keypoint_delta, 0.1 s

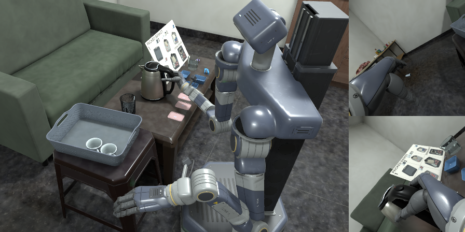R -23 918 1483, -97 -13 20, 21 -6 98, 31, tips 15 -13 123, 19 32 104, 6 36 97, -10 36 99, -21 38 104. L -88 777 489, -40 91 0, 91 40 1, 96, tips 15 12 123, 21 -106 124, 4 -106 125, -13 -107 122, -28 -104 102. Base. Camera 1477, 2 64 77, 100 -3 0

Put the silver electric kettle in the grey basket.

R496500501502497504500497495t501501500i500499498m499496493r500495494l502499499 L500500500 B500500500
